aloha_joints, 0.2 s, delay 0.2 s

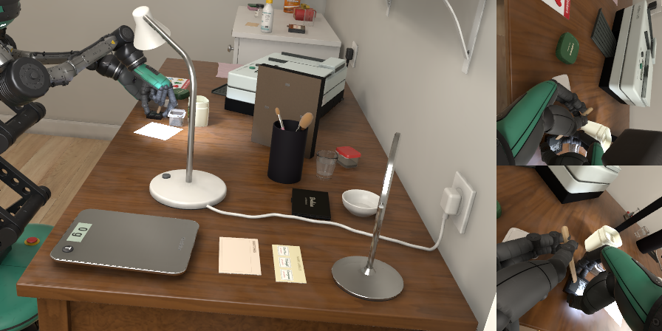R joints 43 0 -61 88 -5 -91 63, 486 94 15, 0 -4 -100, 100 -7 1, 37, tips 14 18 124, 23 70 125, 6 70 125, -10 42 56, -22 42 51. L joints -14 6 -12 123 -21 -39 150, 499 158 66, 89 -46 -3, -32 -66 68, 0, tips 16 -41 125, 24 -52 126, 7 -53 125, -11 -43 56, -22 -42 51. Torso joints 220. Base. Camera 737 -1382 529, 1 91 -41, 100 3 9
[-0.239, 0.101, -0.205, 2.147, -0.368, -0.675, 2.616, 0.00, 0.016, -0.041, 0.125, 0.024, -0.052, 0.126, 0.007, -0.053, 0.125, -0.011, -0.043, 0.056, -0.022, -0.042, 0.051, 0.750, -0.008, -1.069, 1.538, -0.085, -1.584, 1.103, 0.38, 0.014, 0.018, 0.124, 0.023, 0.070, 0.125, 0.006, 0.070, 0.125, -0.010, 0.042, 0.056, -0.022, 0.042, 0.051, 0.220, 0.000, 0.000, 0.000]

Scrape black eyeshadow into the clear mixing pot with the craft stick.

[-0.249, 0.068, -0.216, 2.139, -0.439, -0.653, 2.609, 0.01, 0.016, -0.063, 0.115, 0.020, -0.038, 0.119, 0.006, -0.048, 0.122, -0.010, -0.043, 0.056, -0.021, -0.041, 0.052, 0.749, -0.007, -1.071, 1.531, -0.087, -1.579, 1.105, 0.23, 0.017, 0.041, 0.120, 0.022, 0.059, 0.123, 0.006, 0.061, 0.122, -0.011, 0.042, 0.056, -0.021, 0.042, 0.051, 0.220, 0.000, 0.000, 0.000]
